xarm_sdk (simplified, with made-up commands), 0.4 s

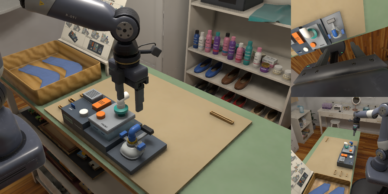R 364 -282 253, 0 0 -100, -2 -100 0, 70. Base. Camera -69 -800 716, 58 60 -56, 71 -70 -2
arm.set_servo_cartesian([364.2, -282.3, 253.1, -179.9, -0.2, -1.1])
arm.set_gripper_position(543)
base.move(0.0, 0.0, 0.0)

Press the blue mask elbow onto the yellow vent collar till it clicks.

arm.set_servo_cartesian([361.5, -284.6, 263.6, -179.9, -0.1, -1.9])
base.move(0.1, 0.0, 0.0)
